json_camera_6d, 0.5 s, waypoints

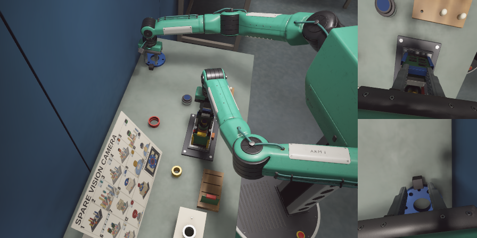R -143 -300 1464, -4 56 83, -98 -18 8, 42. L 119 -40 1212, -3 53 85, 98 20 -9, 35. Base. Camera 1115, 3 -55 -83
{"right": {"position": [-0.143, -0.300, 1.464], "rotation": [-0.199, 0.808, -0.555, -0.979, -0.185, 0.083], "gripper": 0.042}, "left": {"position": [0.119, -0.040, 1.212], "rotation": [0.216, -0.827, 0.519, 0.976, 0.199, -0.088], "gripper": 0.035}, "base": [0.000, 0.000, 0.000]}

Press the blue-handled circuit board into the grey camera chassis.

{"right": {"position": [-0.143, -0.301, 1.463], "rotation": [-0.199, 0.808, -0.555, -0.979, -0.185, 0.083], "gripper": 0.042}, "left": {"position": [0.119, -0.041, 1.210], "rotation": [0.215, -0.827, 0.520, 0.976, 0.199, -0.089], "gripper": 0.050}, "base": [0.000, 0.000, 0.000]}
